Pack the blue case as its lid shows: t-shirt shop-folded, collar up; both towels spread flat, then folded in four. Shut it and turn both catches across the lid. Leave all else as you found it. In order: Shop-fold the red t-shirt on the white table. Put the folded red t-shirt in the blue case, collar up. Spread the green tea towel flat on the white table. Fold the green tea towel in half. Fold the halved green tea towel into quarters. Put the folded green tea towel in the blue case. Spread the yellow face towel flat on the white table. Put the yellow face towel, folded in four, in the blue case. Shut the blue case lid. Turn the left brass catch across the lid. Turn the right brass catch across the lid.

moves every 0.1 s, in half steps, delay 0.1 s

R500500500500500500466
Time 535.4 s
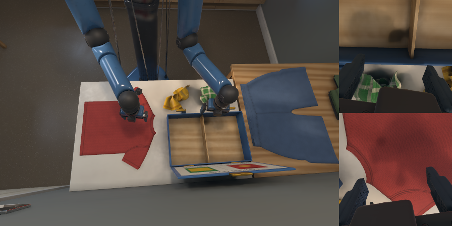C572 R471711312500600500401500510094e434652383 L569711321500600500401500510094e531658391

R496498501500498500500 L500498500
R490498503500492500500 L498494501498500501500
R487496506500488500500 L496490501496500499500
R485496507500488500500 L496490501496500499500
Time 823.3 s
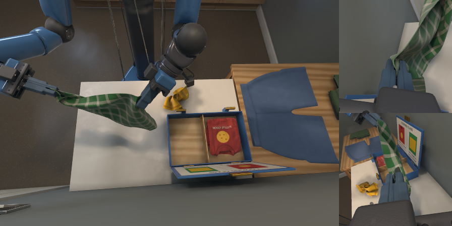C572 R424623305593527477476500403003e402641381 L485621296444563446486557581006e524641384

R494560495498514501500 L503450495483482478500
R497558497500512500500 L501452496483484480500
R502554499500512500500 L499456496486486481500
R508550500501512502500 L494456495486486481500
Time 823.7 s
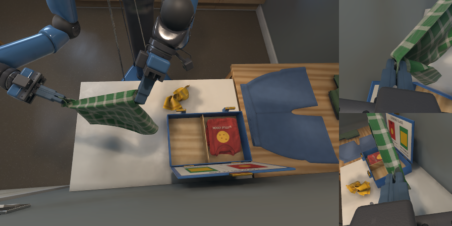C572 R423636304591527468467500406003e406644389 L486610295463563432486569571006e519639379

R515546500500512500500 L489460497486486483500
R519546500500510500500 L484462497486486483500
R521544502500510500500 L480464498487486485500
R524540503500510500500 L479466498489488485500
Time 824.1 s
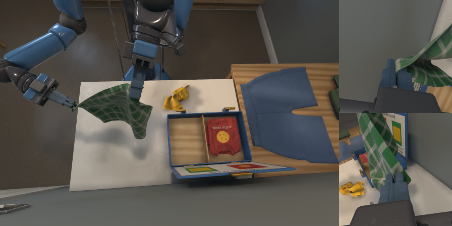C572 R426646304588527461459500409003e410646396 L483601294479559422489578562006e511636376

R524538503500510500500 L477468499490488487500
R526536502500508500500 L476470497490490487500
R528534504500508500500 L476472497490490488500
R526530502500508500500 L479474498490490488500
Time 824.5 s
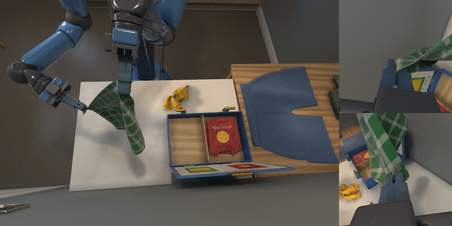C572 R432655304586526455454500411003e414648402 L478594293491555417493583555006e502633375

R524528503500506500500 L481476500491492490500
R522526504500506500500 L480478498493492492500
R522524504500506500500 L483480499493492492500
R518522503 L485482500494494494500
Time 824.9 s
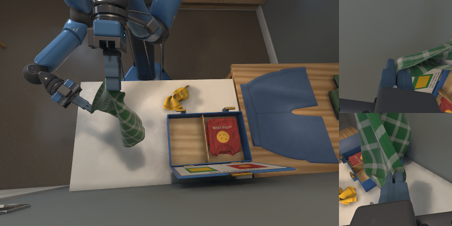C572 R438660305583525451449500414003e417648408 L473590293501550413496587550006e496631375

R514522504503504501500 L489482499494496495500
R508516504 L496484499495498497500
L500488500
R499510503
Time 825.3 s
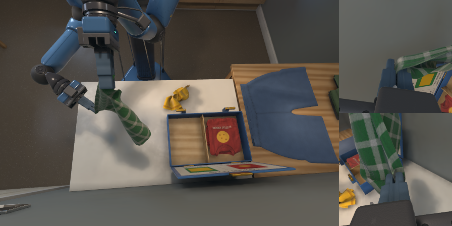C572 R440662305583524449447500415003e418648410 L470589293505548412498588548006e492629376

hold
hold
R500500500500500500500
hold
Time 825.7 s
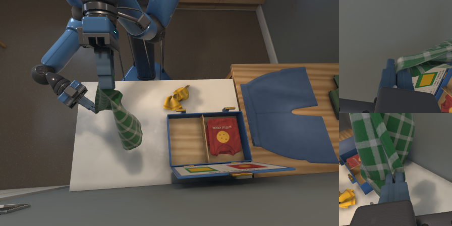C572 R441662305583523449447500415003e418648410 L470589293505548412498588548006e492629376

hold
hold
R499506503503500501519
hold
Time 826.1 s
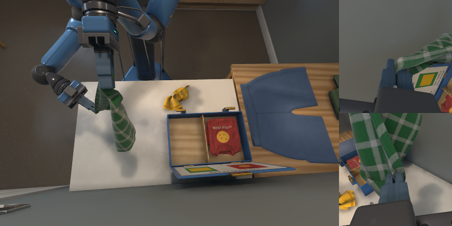C572 R441662305583522449447500415003e418648410 L470588293505547412498588547006e492629376

hold
R498500501
R498498501501500502500
hold
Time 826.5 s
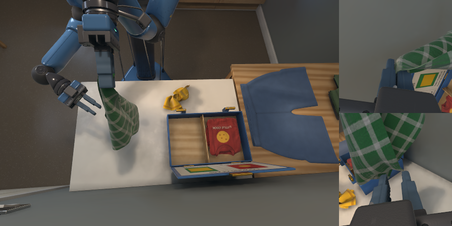C572 R440662305583523449447501415022e418648410 L471587293505547412498588547006e492629376

hold
R490510503501500502500
R480524508501500504500
R471532513501500502500
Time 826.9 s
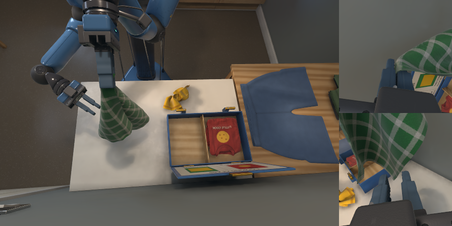C572 R439664305582525449447500415022e418648410 L471587293505547412497588547006e492629376

R463534516
R459536515499500498500
R460534514
R467530515
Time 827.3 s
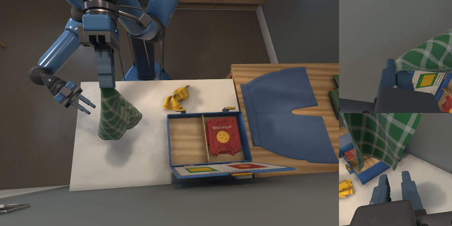C572 R431672309583524449447500415022e418648410 L471587293505547412497588547006e492629376

R474524510500500500500
R485514505
hold
R501500502500500500500
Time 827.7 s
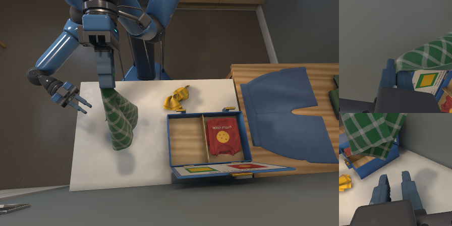C572 R426676310583524449447500415022e417648409 L471587293505547412497588547006e492629376

hold
hold
hold
hold
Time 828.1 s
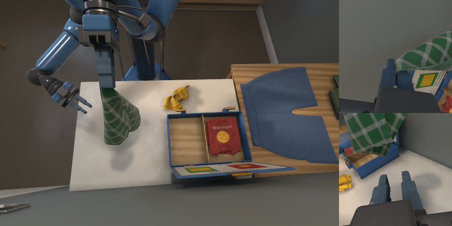C572 R426676311583524449447500415022e417648409 L471587293505547412497588547006e492629376

hold
hold
hold
hold
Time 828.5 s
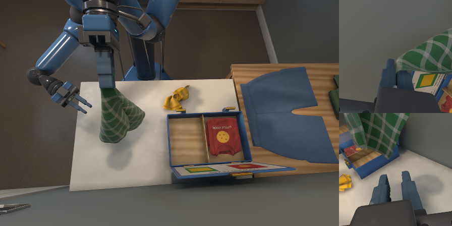C572 R426676311583524449447500415022e417648409 L471587293505547412497588547006e492629376

hold
hold
hold
hold
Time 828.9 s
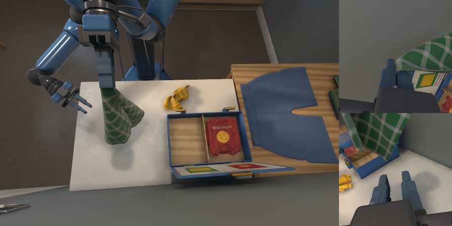C572 R426676311583524449447500415022e417648409 L471587293505547412497588547006e492629376

hold
hold
hold
hold
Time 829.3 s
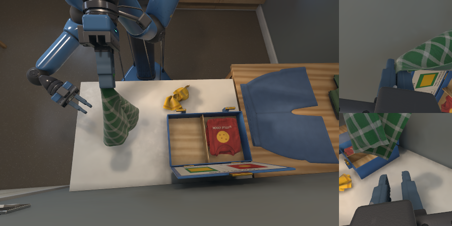C572 R426676311583524449447500415022e417648409 L471587293505547412497588547006e492629376

hold
hold
hold
hold
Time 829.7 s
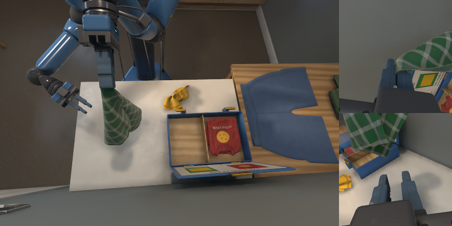C572 R426676311583524449447500415022e417648409 L471587293505547412497588547006e492629376

hold
hold
hold
hold
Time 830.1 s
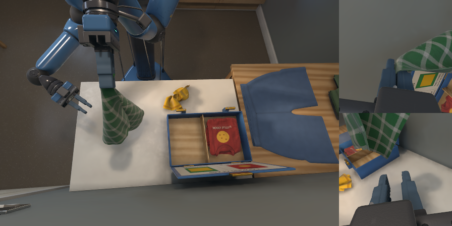C572 R426676311583524449447500415022e417648409 L471587293505547412497588547006e492629376

hold
hold
hold
hold
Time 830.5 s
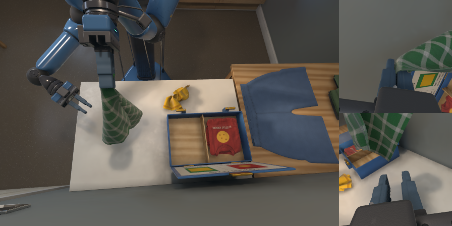C572 R426676311583524449447500415022e417648409 L471587293505547412497588547006e492629376

hold
hold
hold
hold
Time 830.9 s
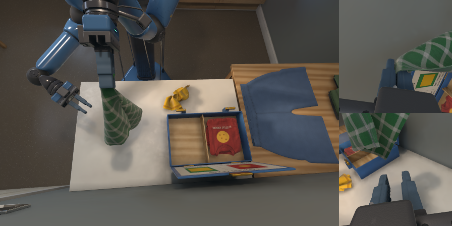C572 R426676311583524449447500415022e417648409 L471587293505547412497588547006e492629376

hold
hold
hold
hold
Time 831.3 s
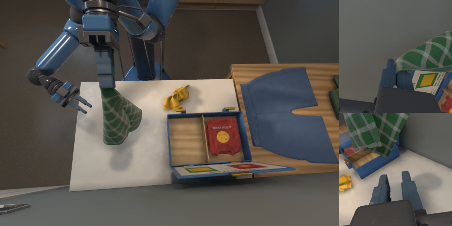C572 R426676311583524449447500415022e417648409 L471587293505547412497588547006e492629376

hold
hold
hold
hold
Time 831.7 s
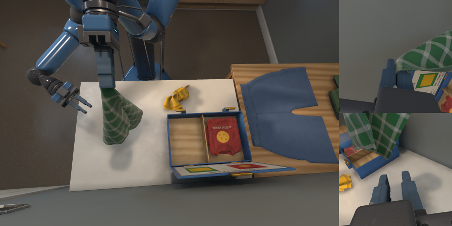C572 R426676311583524449447500415022e417648409 L471587293505547412497588547006e492629376

hold
hold
hold
hold
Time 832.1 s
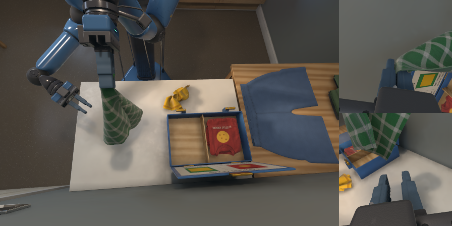C572 R426676311583524449447500415022e417648409 L471587293505547412497588547006e492629376

hold
hold
hold
hold
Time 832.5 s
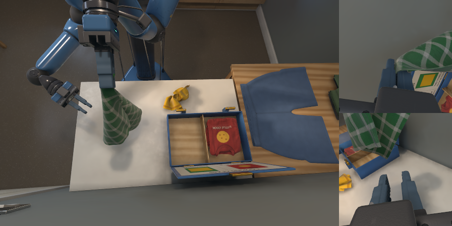C572 R426676311583524449447500415022e417648409 L471587293505547412497588547006e492629376

hold
hold
hold
hold
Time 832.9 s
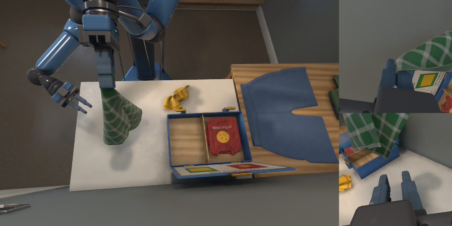C572 R426676311583524449447500415022e417648409 L471587293505547412497588547006e492629376

hold
hold
hold
hold
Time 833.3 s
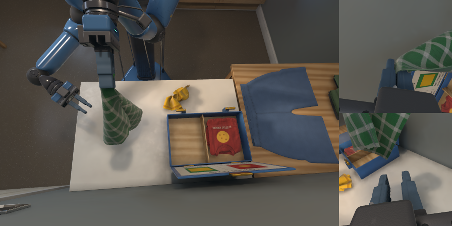C572 R426676311583524449447500415022e417648409 L471587293505547412497588547006e492629376

hold
hold
hold
hold
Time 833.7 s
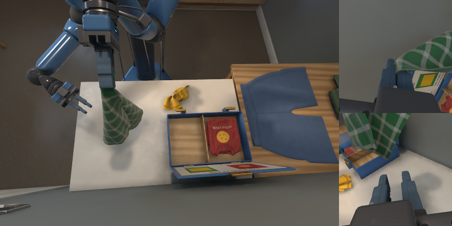C572 R426676311583524449447500415022e417648409 L471587293505547412497588547006e492629376

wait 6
R506490498500494500500
R513482494500488500500
R518478492500482500500
R522474491500478500500
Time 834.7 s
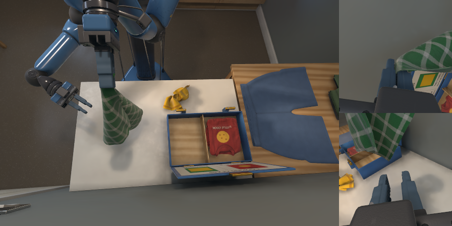C572 R427674310585524453451500413022e416648407 L471587293505547412497588547006e492629376

R527472492500476500500
R531474492500472500500
R534476494500470500500
R536480495500468500500
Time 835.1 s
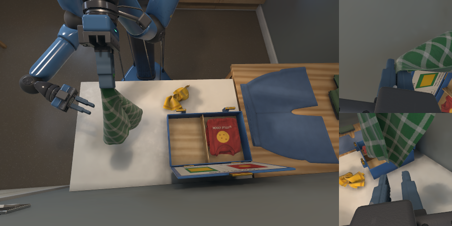C572 R433669308592524469468500405022e412647399 L471588293505547412497588547006e492629376

R539490498500472500500
R539496498500478500500
R537502499500484500500
R537504499500490500500
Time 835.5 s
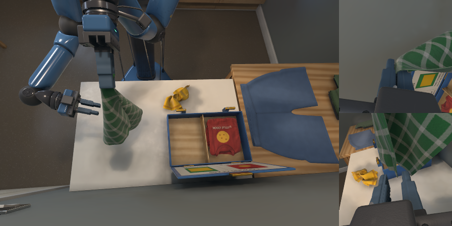C572 R442666307596524489488501401022e411645389 L471588293505547412497588547006e492629376

R535506499500492500500
R532508501500494500500
R525510500500496500500
R520508502500496500500
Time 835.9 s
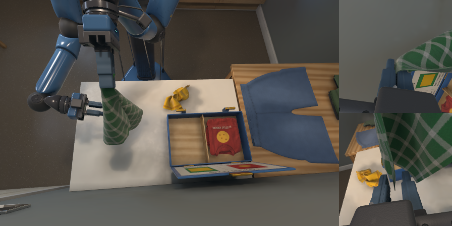C572 R449668307597524496495501400022e412644386 L471587293505547412497588547006e492629376

R511504501
hold
hold
hold
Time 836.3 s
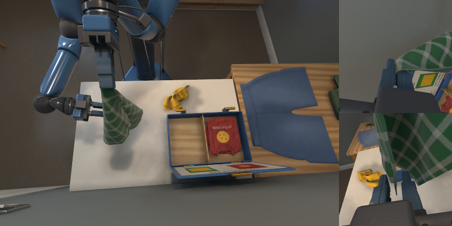C572 R452669307597524497497501400022e413644386 L471588293505547412497588547006e492629376

hold
hold
hold
hold
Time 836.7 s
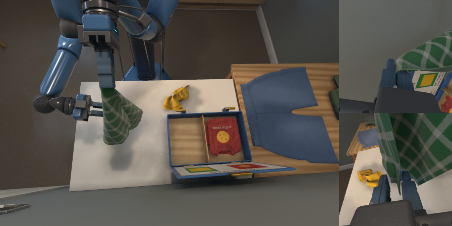C572 R452669307597524497497501400022e413644386 L471587293505547412497588547006e492629376

hold
hold
hold
hold
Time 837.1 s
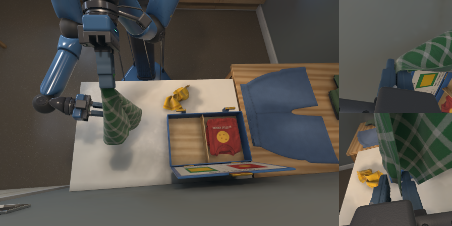C572 R452669307597524497497501400022e413644386 L471588293505547412497588547006e492629376

hold
hold
hold
hold
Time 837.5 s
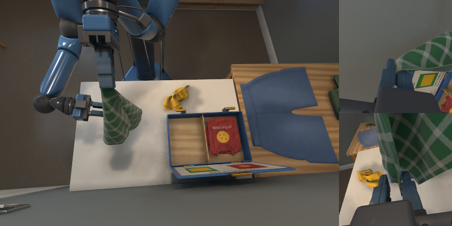C572 R452669307597524497497501400022e413644386 L471587293505547412497588547006e492629376

hold
hold
hold
hold
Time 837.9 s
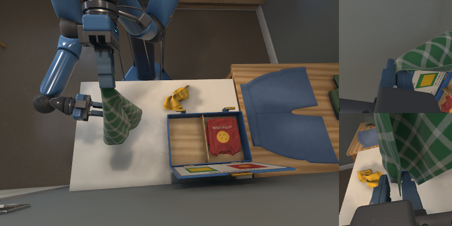C572 R452669307597524497497501400022e413644386 L471587293505547412497588547006e492629376

R503500501498500501492
R504500501
R506500500
hold
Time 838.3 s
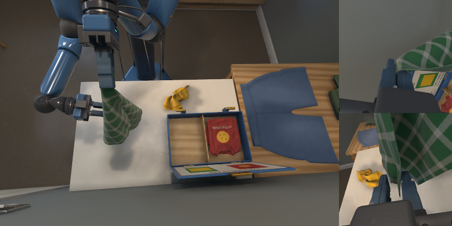C572 R452669307597524497497500400022e413644386 L471588293505547412497588547006e492629376

hold
R500498500502500499495
hold
R501500502500500500497
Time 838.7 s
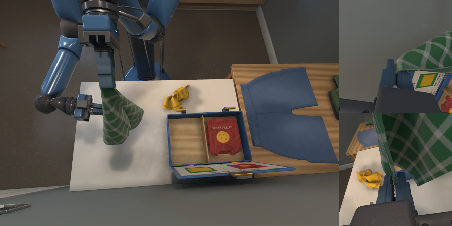C572 R453669307597524497497500400007e413644386 L471587293505547412497588547006e492629376

R501500502
R500500500500500500497
hold
hold
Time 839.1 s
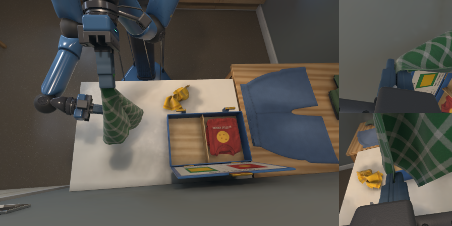C572 R453669307597524497497501400002e413644386 L471587293505547412497588547006e492629376

hold
hold
hold
hold
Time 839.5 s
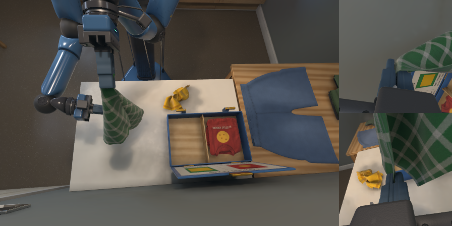C572 R453669307597524497497501400002e413644386 L471588293505547412497588547006e492629376

R493496498497502503500 L504502499
R486494496494504506500 L508504498
R481494493492504509500 L510506497502500499500
R481494491493504511500 L512506498
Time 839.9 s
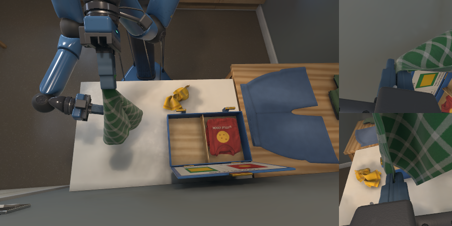C572 R451668306596526495496498400002e413644387 L472588292505547412497588547006e493630376

R476492489492506513500 L514508498
R473490487490508516500 L515510495
R471488488490508516500 L517512495503500501500
R469488487488508516500 L519512494
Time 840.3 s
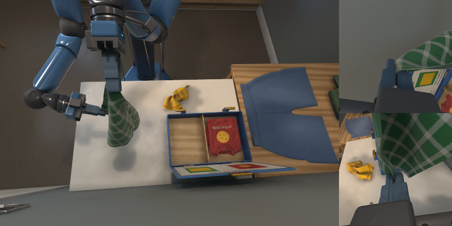C572 R446667304593535489492491401002e412644388 L475590292505548412498588548006e495631376

R468488485486508517500 L519514494
R466486484487508519500 L519514494
R465484482486510521500 L519516494502500499500
R464482480486510521500 L523518493
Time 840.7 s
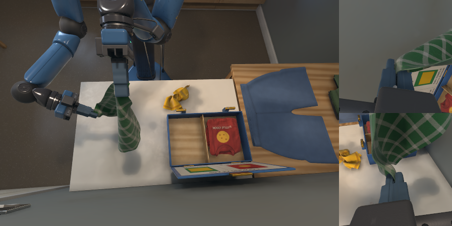C572 R439664301587545480488481403002e412645389 L479593290505549413497587549006e499632376

R464480480486510521500 L523520493502500499500
R464478480484512522500 L520520492503500501500
R466476479482512524500 L520522492
R468476479482512524500 L520522492502500499500
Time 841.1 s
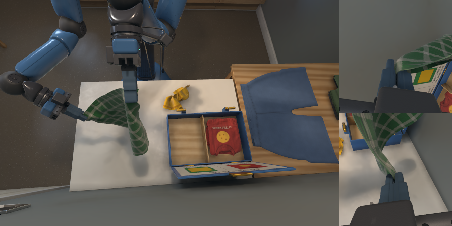C572 R431660296576556468484467407002e411645389 L483598288505550414497586550006e503634377

R470474478482512524500 L520524492
R474474477482512524500 L518526490503500501500
R476472476484510524500 L518526490
R476470476484510522500 L518526490502500499500
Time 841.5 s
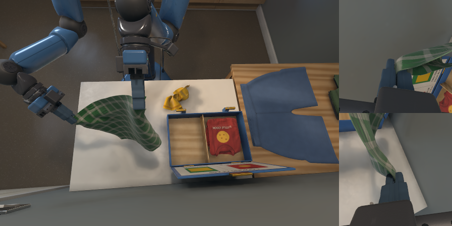C572 R424654291561564454484453413002e412645390 L488603286505552415497586552006e507636379

R474468477484512522500 L518528490504500499500
R476468478484512522500 L518528490
R478468477486510521500 L517528493503500501500
R479468479486510521500 L515528493
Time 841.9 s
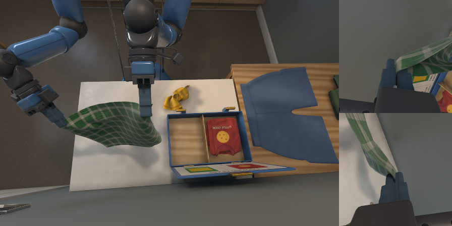C572 R419648286546567441486440421002e412645389 L491609284505553416497585553006e510638381

R481468479486510521500 L514528491502500499500
R483468478486510521500 L514528491502500499500
R485468479485508519500 L512528492502500499500
R486468481487508519500 L510526493502500499500
